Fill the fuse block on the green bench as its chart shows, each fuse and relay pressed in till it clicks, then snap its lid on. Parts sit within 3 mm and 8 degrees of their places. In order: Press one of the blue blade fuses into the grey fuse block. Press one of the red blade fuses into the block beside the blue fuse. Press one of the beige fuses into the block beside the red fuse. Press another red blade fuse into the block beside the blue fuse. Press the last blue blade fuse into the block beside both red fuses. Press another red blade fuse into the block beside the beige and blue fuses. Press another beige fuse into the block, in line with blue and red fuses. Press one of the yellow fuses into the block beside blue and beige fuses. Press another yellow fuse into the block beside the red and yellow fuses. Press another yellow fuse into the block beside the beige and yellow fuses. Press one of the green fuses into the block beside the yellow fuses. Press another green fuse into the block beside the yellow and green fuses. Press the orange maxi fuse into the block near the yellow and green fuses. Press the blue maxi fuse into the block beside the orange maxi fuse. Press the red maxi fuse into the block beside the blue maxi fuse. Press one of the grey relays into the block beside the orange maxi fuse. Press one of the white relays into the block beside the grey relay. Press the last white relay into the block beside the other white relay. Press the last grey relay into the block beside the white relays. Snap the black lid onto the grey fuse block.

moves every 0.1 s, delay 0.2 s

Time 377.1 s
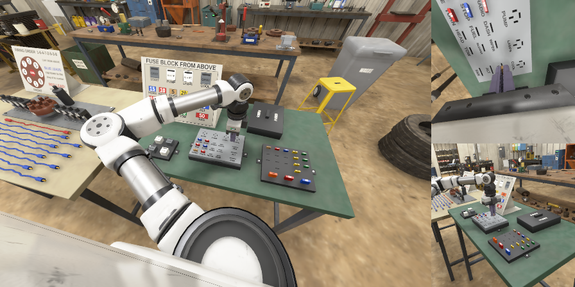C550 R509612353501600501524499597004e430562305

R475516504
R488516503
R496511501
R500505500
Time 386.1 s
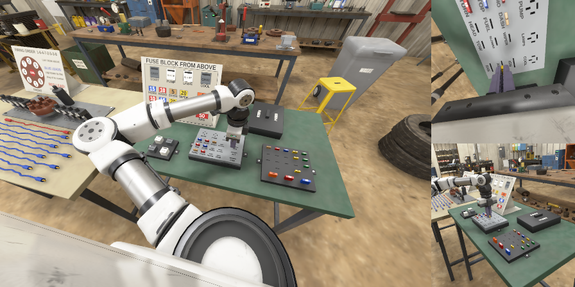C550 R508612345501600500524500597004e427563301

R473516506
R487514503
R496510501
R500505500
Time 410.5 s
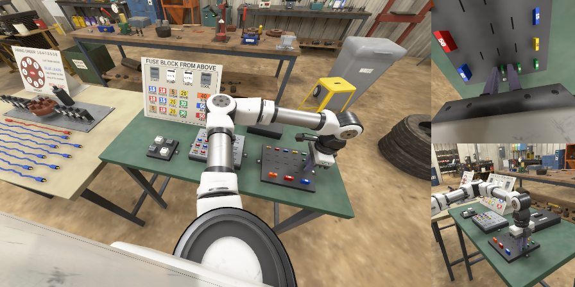C550 R590628328500600500524500597006e500566339

hold
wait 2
R500493500
R499484500
R494473501
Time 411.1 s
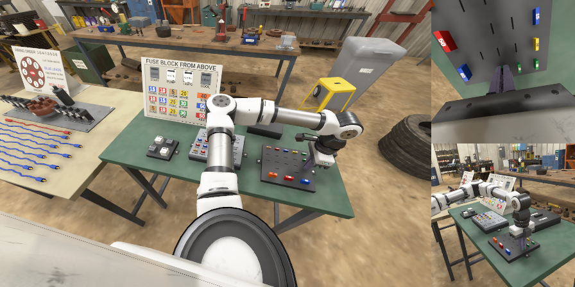C550 R590627328500600500524500597004e500566339

R486467503
R470471507
R456481509
R448491511
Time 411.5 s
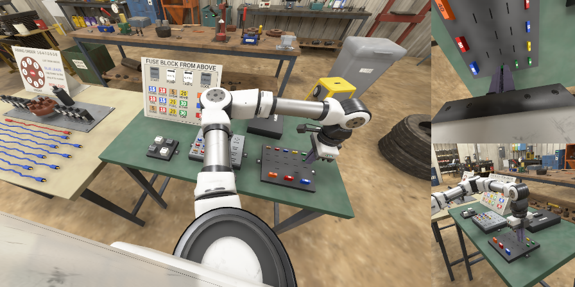C550 R585616329500600500524500597004e497561339

R447497511
R447500511
R447501511e448508482
R446501511
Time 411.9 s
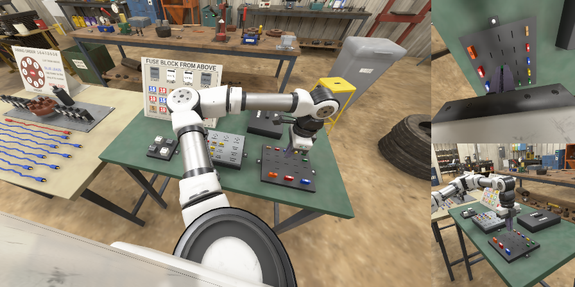C550 R561612334501600500524500597004e470559333

R446500511
R446500511
R447500511
R447500511
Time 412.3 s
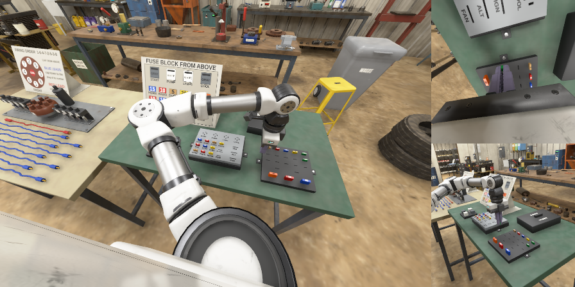C550 R537612339501600500524500597004e449562322

R447500511
R446502511
R449505511
R460511509
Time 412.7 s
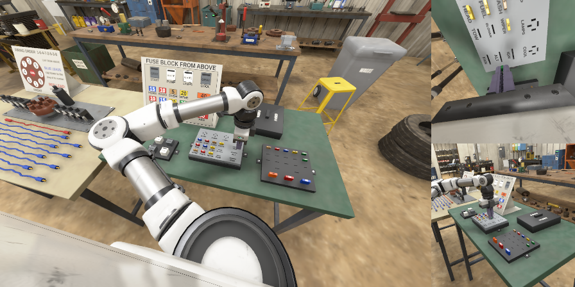C550 R514613344501600500524500597004e432565308

R473515506
R486515503
R496511501
hold
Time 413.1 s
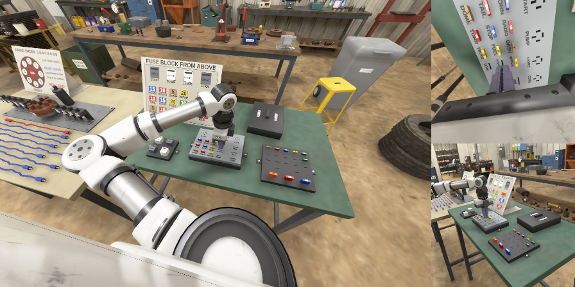C550 R502617346500600500524500597004e425568300

hold
R500500500
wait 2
R500501500
R500503500
R500505500
